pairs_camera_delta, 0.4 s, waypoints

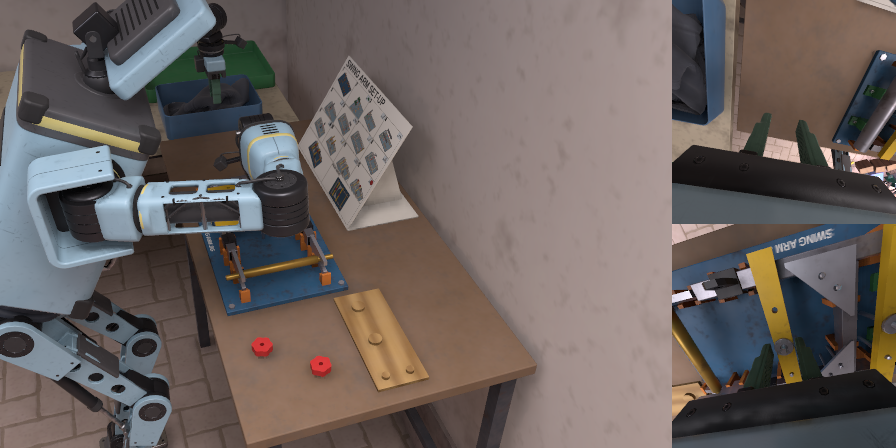R -170 -30 1619, -1 81 59, -33 -56 76, 31. L -325 -347 1892, -2 80 60, 33 57 -75, 36. Base. Camera 1036, 2 -80 -60

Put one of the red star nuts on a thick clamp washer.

R: position x=+0 y=-5 z=-4 grip=+5 | L: position x=+0 y=+0 z=+0 | base forward=+0 left=+0 turn_left=+0.0
